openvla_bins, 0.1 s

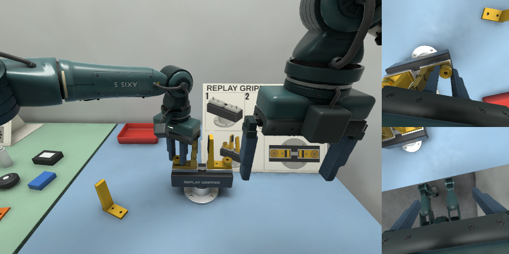R 140 64 268, 0 87 49, 100 1 -1, 110. L -36 83 497, -1 87 49, -87 -25 43, 24. Base. Head 1 29. Camera 1219, 0 -87 -49

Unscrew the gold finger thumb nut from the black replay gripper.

128 128 128 128 128 128 255 128 128 128 129 90 107 43 128 128 128 128 128
